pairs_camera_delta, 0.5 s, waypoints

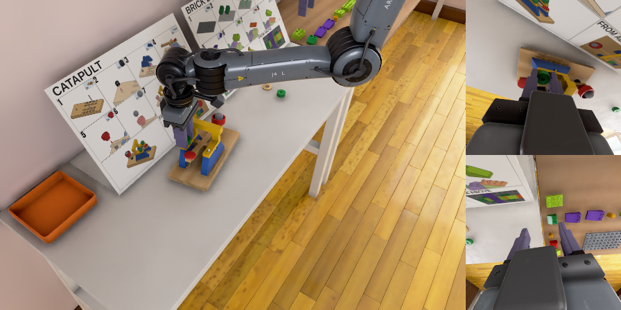R 257 -515 1354, -1 68 74, 49 -64 59, 60. L -120 -42 968, 0 68 74, 32 -70 64, 25. Base. Camera 782, 1 -68 -73

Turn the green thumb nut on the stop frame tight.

R: position x=+1 y=+0 z=+0 | L: position x=+1 y=+2 z=+1 rotation rx=-0.3 ry=+46.2 rz=+50.1 grip=-5 | base forward=+0 left=+0 turn_left=+0.0
